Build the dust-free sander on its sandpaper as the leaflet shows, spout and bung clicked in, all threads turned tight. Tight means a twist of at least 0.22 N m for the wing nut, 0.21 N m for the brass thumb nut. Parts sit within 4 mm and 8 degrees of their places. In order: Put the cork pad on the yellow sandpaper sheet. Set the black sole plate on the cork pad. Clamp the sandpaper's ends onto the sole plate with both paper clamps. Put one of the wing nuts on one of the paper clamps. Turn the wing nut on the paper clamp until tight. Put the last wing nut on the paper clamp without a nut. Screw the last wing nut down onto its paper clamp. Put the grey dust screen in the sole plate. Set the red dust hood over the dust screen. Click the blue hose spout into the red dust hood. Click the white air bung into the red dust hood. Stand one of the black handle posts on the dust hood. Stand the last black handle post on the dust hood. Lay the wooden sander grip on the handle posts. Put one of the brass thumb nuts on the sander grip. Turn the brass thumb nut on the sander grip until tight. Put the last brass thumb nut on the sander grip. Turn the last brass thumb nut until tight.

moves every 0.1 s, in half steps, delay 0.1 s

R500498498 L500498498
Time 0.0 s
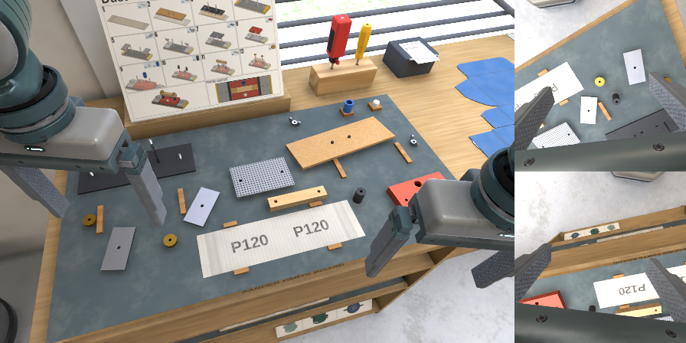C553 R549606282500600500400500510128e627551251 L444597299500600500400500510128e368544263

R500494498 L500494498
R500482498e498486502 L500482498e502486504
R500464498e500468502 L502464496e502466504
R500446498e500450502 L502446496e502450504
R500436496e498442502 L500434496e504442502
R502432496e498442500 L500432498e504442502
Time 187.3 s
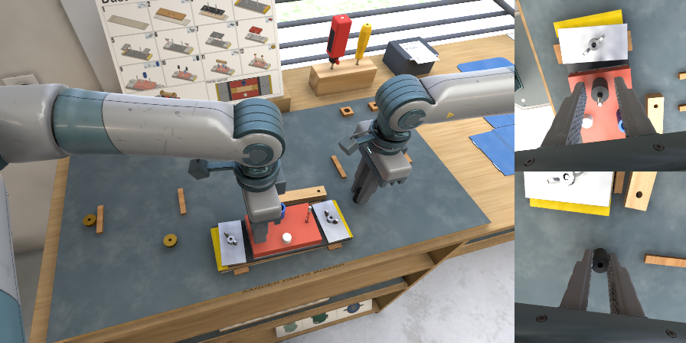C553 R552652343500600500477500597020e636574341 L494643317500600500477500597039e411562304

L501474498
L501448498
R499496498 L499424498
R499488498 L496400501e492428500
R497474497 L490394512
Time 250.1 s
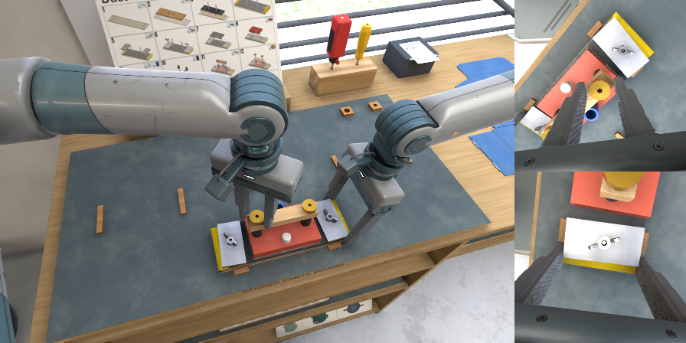C553 R538655329480598494472501596094e633569344 L494632317500600501405500530037e411555304

L501498498500356500500
L501498498500356500500
L501498498500356500500e497518497
L499500498500386500500
L499498498500432500477
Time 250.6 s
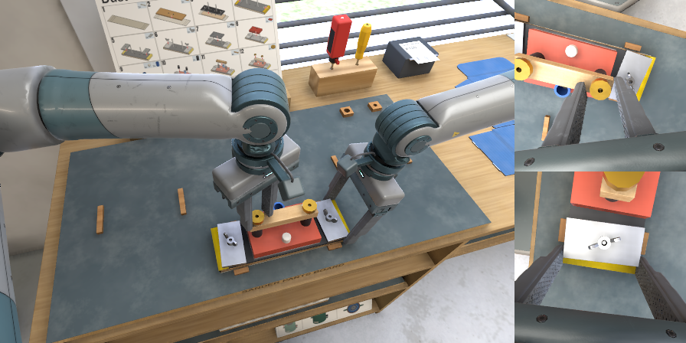C553 R538655329480598494472501596094e633569344 L494632317499600500428500431037e411559304

hold
hold
hold
hold
hold
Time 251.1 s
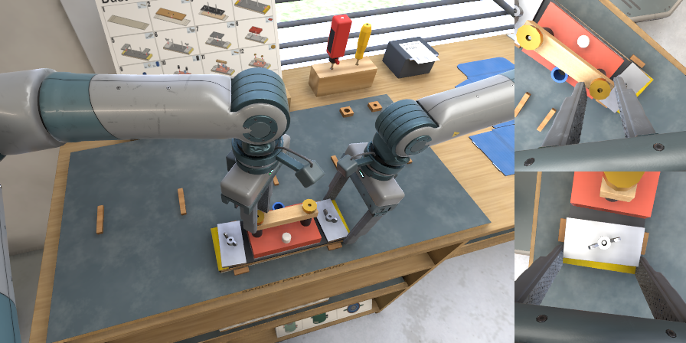C553 R538655329480598494472501596094e633569344 L494632317499600500451499413037e411560304

hold
hold
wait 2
L499500498500548500500
L499500498500594500500
L499500498500630500500e498480501
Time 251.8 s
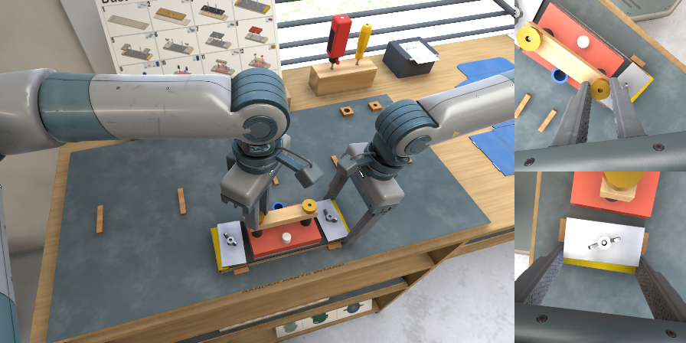C553 R538655329480598494472501596094e633569344 L494632317499600500446500416025e411560304

L499500498500640500500
L499500498500642500500
L499500498500644500500
L499500498500644500500
L499500498500644500500
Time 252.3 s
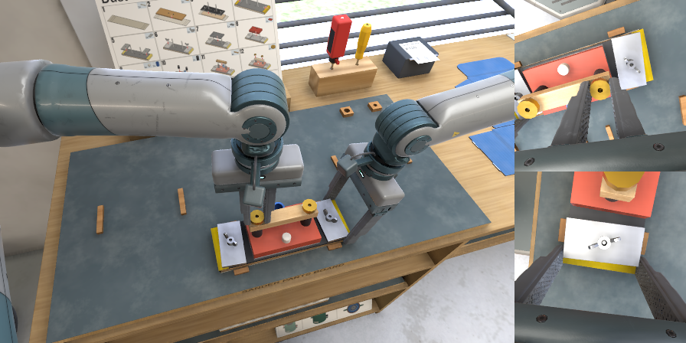C553 R538655329480598494472501596094e633569344 L494632317500600500400500500025e411556304

L499500498500644500500e500484500
L499500498500644500500
L499500498500644500500
L499500498500644500500
L499500498500644500500
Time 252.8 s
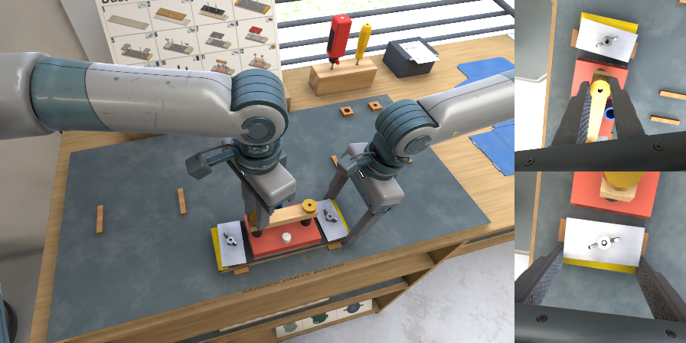C553 R538655329480598494472501596094e633568344 L494632317500600500452500588025e411553304

L499500498500644500500
L499500498500644500500
L499500498500644500500
L499500498500644500500
L499500498500644500500e504480501
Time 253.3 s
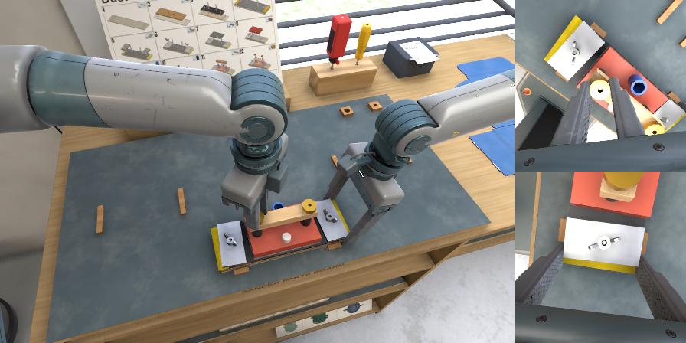C553 R538655329480598494472501596094e633568344 L494632317500600500554500584025e411550304

L499500498500644500500
L499500498500642500500
L499500498500642500500
L499500498500644500500
L499500498500644500500e503488503
